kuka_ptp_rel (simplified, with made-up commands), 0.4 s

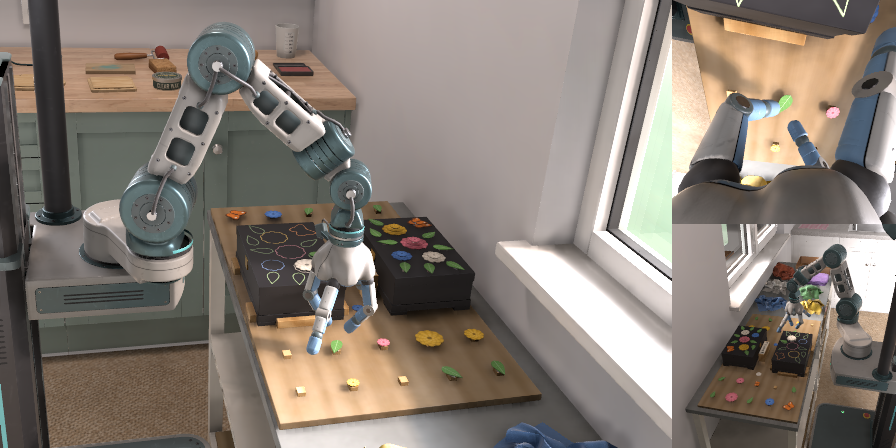R joints 68 -54 14 125 0 41 20, 423 -236 77, -1 0 -100, 82 -58 0, 23, tips 0 -21 157, 124 0 139, 0 21 157, -124 0 138. Torso joints 536. Base. Camera 45 -1431 837, 26 87 -42, 96 -25 7

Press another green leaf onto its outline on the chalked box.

PTP_REL {A1 -0.08, A2 0.53, A3 4.04, A4 1.28, A5 -0.76, A6 -5.69, A7 0.67}
GRIP(23.7)
